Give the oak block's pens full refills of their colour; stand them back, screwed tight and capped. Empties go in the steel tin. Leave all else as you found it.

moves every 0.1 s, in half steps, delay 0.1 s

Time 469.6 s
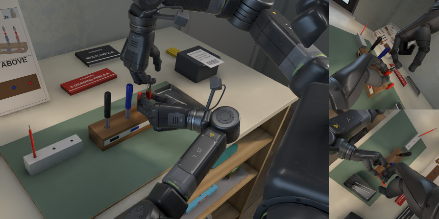C536 R505603425545576546448564444018t515530624i524564626m506563625r490540566l479539560e562561449 L503620422453521586588500548009t516466624i524442625m507442625r490457556l478458551e507638333

R503500495502622501500
R502498493502622501500
R500498492500622500500
R500498494500622500500e534492512
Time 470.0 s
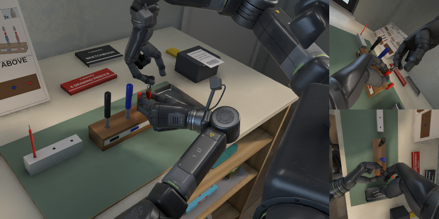C536 R506603422563577489424564512018t515530624i524564626m506563625r490540566l479539560e567560452 L503620421453521586588500548009t516466624i524442625m507442625r490457556l478458551e507639334

R499498494502622500500
R500498494502622500500
R499500494500620500500e535488508
R497498495500622500500
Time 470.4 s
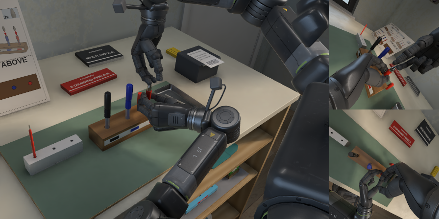C536 R505603420539576449453564561018t515530624i524564626m506563625r490540566l479539560e573559453 L503620421453521586588500548009t516466624i524442625m507442625r490457556l478458551e507638333

R497496495500622500500
R497500497500622500500
R496506499500620500500e518486499
R498512499500614498500
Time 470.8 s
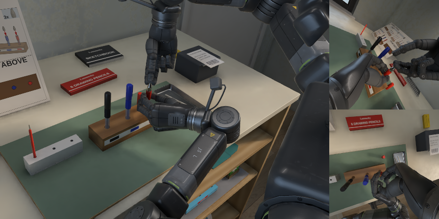C536 R502603419487576437515565575018t515530624i524564626m506563625r490540566l479539560e579556454 L503620421453521586588500548009t516466624i524442625m507442625r490457556l478458551e507638333

R500514498500572498500
R500514498500522500500
R501510498500458500500
R503506497500408500500e490514502
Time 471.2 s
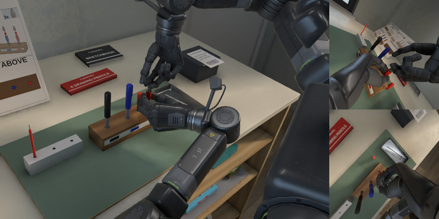C536 R501606419457576451550565557017t515530624i524562625m506562625r490540566l479539560e581555454 L503620421453521586588500548009t515466624i524442625m507442625r490457556l478458551e507638333

R503502497500384500500m500502501
R503500497500376500500i500502500m500503501
R503500497500376500500m500504502
R504500499500376500500m501505502e467512494
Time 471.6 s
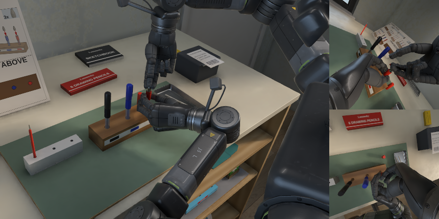C536 R503606419500576435501565576016t515530624i524563625m506561624r490540566l479539560e578558455 L503620422453521586588500548009t515466624i524442625m507442625r490457556l478458551e507638333

R504500499500376500500
R504500499500376502500
R502500501500376502500m501505501e462510489
R500500502500374500500i499500500
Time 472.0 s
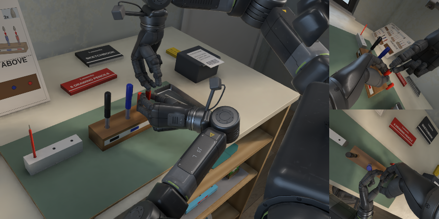C536 R505607420548576457443565550017t515530624i524564625m506562625r490540566l479539560e571561453 L503620421453521586588500548009t515466624i524442625m507442625r490457556l478458551e507638333

R500500502500374500500 L503496497
R500498500500376500500m501506502e473510490
R498498500500376500500i499499500
R498498499500374500500e484506494
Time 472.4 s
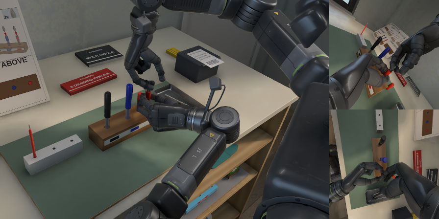C536 R506607423564576509424564490018t515530624i524565625m506562625r490540566l479539560e565562451 L503620421453521586588500548009t515466624i524442625m507442625r490457556l478458551e507638333

R498500499498376500500m501507502
R498500499498376500500i498498500e496504499
R496500499500376500500i498497500
R496500499500374500500
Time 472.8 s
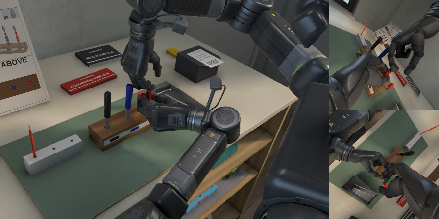C536 R505607425535577553458564435018t515530624i524565626m506562625r490540566l479539560e563563450 L503620421453521586588500548009t515466624i524442625m507442625r490457556l478458551e507638333

R497500497500374500500i498496499m502507502
R497500497500376500500i498496499e517510510
R497500497500376500500
R497500495500376500500 Lt500480493i498509497
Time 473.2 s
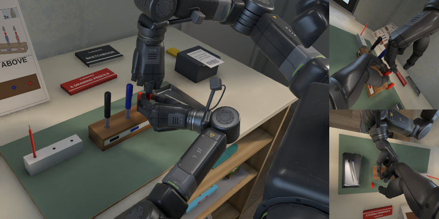C536 R502607425482577561521564426019t515530624i524565626m506563625r490540566l479539560e565566452 L503620421453521586588500548009t515466624i524442625m507442625r490457556l478458551e507638333

R497500495500376500500i498495498
R497500495502384500500e526512512
R499500494502424500500i497494498m502507501
R499500494500466500500
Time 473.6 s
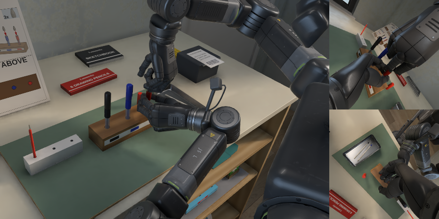C536 R500607424442577527569564467018t515530624i524564625m506563625r490540566l479539560e571569455 L503620421453521586588500548009t515466624i523442625m507442625r490457556l478458551e507638333

R499500496i497494499m502508502
hold
Ri497494498
R499494496i497493498
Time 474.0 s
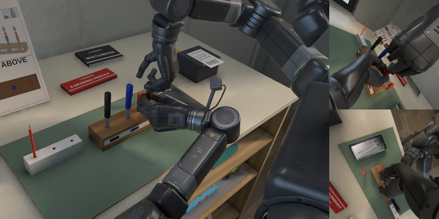C536 R500607423439577519573564477018t515530624i524565626m506563625r490540566l479539560e572569455 L503620421453521586588500548009t515466625i523442625m507442625r490457556l478458551e507638333

R499484496
R499476496
R501474496
R501478498500526500500i498491498
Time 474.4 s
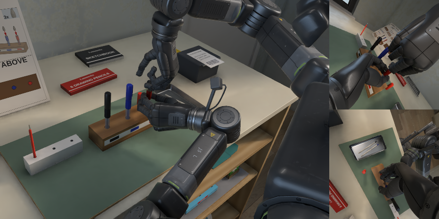C536 R499605423439577519573564477020t515530624i524565626m507566626r490540566l479539560e571568455 L503620421453520586588500548009t515465625i523442625m507442625r490457556l478458551e507638333

R502490500500572500500i501501500m500498499
R500496502502608500500i502505501m498494498e476484487
R502498500502620500500m498494498
R502498500500622500500i501504501m499496499e478478485
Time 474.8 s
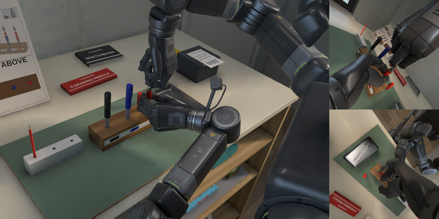C536 R500602425457577547552564443018t515530624i523561625m507566626r490540566l479539560e567564452 L503620421453521586588500548009t515465624i523442625m507442625r490457556l478458551e507638333

R504498499500622500500m500498500
R506498500500622500500
R506498499500622500500
R505498497502622501500e492486492
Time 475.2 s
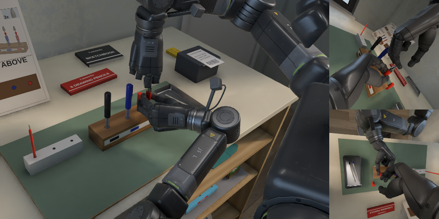C536 R503602426501577564499564423018t515530624i523563625m506564625r490540566l479539560e564562450 L503620421453521586588500548009t515465624i523442625m507442625r490457556l478458551e507638333

R505498495502622500500
R505498495502620500500
R503500495500622500500e511492503
R503498495500622502500
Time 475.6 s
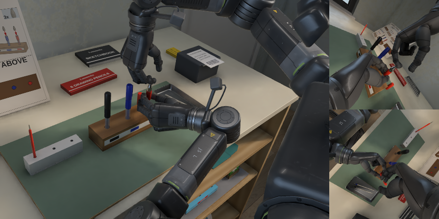C536 R505602424550576541442565450018t515530624i523563625m506563625r490540566l479539560e563560449 L503620421453521586588500548009t515465624i523442625m507442625r490457556l478458551e507638333

R503498495502622501500
R502498493502622500500
R500498494502622500500e528490512
R499498494500622500500
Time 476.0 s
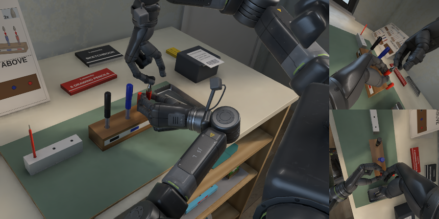C536 R506603422564576490425565512018t515530624i523563625m506563625r490540566l479539560e567559451 L503620421453521586588500548009t515465624i523442625m507442625r490457556l478458551e507639333

R499498494500622500500
R499500494500622500500e537488509
R499498494502622500500
R497496495502622500500
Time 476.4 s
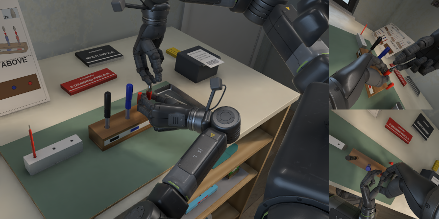C536 R505603420534576445460565565018t515530624i523563625m506563625r490540566l479539560e574557453 L503620421453521586588500548009t515465624i523442625m507442625r490457556l478458551e507638333

R497498495500622500500e528488503
R497502497500622500500
R498510499500620500500e518482498
R498514499500594500500
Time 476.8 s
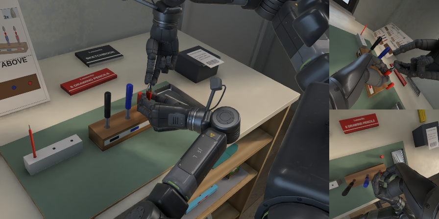C536 R502603419480576439523565573018t515530624i523563625m506563625r490540566l479539560e580554454 L503620421453521586588500548009t515465624i523442625m507442625r490457556l478458551e507638333

R500514498500550498500
R500512498500490498500
R501506498500430500500 Lt501482494i499508497m499507497
R504502499500392500500e491518504 Lt501480493i499509497m499508496
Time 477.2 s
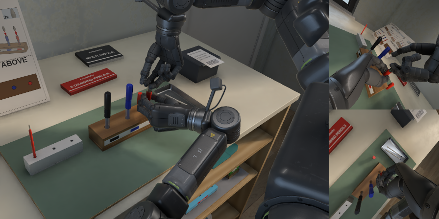C536 R501606419459576450549564559017t515530624i523562625m506562625r490540566l479539560e581553454 L503620421453521586588500548009t515465624i523442625m507441625r490457556l478458551e507638333

R504500499500378500500m500502501
R503500497500374500500m500503501
R503500497500374500500i501502501m500504501
R504500499500376500500e468516496
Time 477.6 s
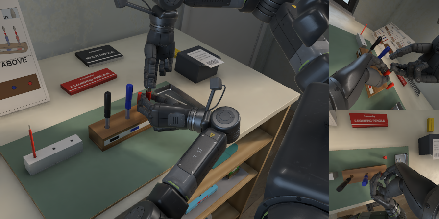C536 R503606419507576436492565576017t515530624i524563625m506561625r490540566l479539560e578557454 L503620422453521586588500548009t515465625i524442625m506442625r490457556l478458551e507638333

R504500501500376500500m501504501
R504498499500376500500i500501500e467508490
R502498501500376500500m501504501
R500498502500376500500i499500500
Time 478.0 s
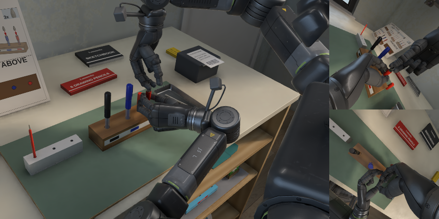C536 R506606420553576463438565544018t515530624i525564626m506562625r490540566l479539560e570559452 L503620421453521586588500548009t515465624i524441626m506441625r490457556l478458551e507638333

R500500500498376500500e473508490
R500498500498376500500
R500498500500376500500
R498498500500378500500i498498499e486506495
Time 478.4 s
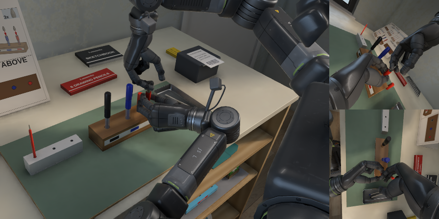C536 R506606423563576516426564480018t515530624i525565626m506563625r490540566l479539560e565560450 L503620421453521586588500548009t515465624i524441626m506441625r490457556l478458551e507638333

R496500499500378500500
R498498499500378500500i498497499
R498498499500378500500m501504502e506514507
R498498499498378500500i498496499m501505502
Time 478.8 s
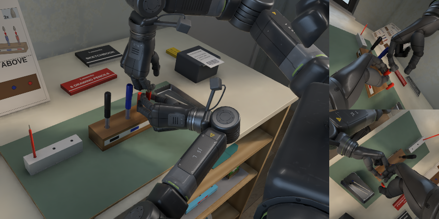C536 R504606425529576558466564431018t515530624i524565626m506562625r490540566l479539560e563562450 L503620421453521586588500548008t515465624i524441626m506441625r490457556l478458551e507638333

R497500497500380500500i498495499e517508510
R497500497500380500500
R497498497500378500500i498495499m502506502
R497500495500378498500i498494499
